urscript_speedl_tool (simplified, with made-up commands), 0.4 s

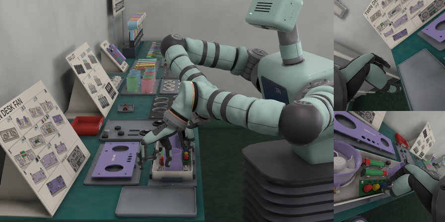R 57 570 1454, 3 100 -1, -68 3 74, 1, tips 14 28 104, 14 48 105, 5 37 56. L -38 486 1131, 0 100 0, 98 0 22, 36, tips 13 -6 104, 13 -73 105, 5 -36 62. Base. Camera 618, 0 29 96, 100 1 0

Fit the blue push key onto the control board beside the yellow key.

right: speedl(in_tool([0.001, -0.001, 0.007, 0.01, 0.00, 0.00]), a=5)
right: rq_move(255)
right: set_thumb([-0.003, 0.000, -0.002])
right: set_index([0.000, 0.000, 0.000])
right: set_middle([0.000, 0.000, 0.000])
left: speedl(in_tool([0.000, 0.000, 0.000, 0.00, 0.00, 0.00]), a=5)
left: rq_move(140)
left: set_thumb([0.000, 0.000, 0.000])
left: set_index([0.000, 0.000, 0.000])
left: set_middle([0.000, 0.000, 0.000])
set_base([0.000, 0.000, 0.000])
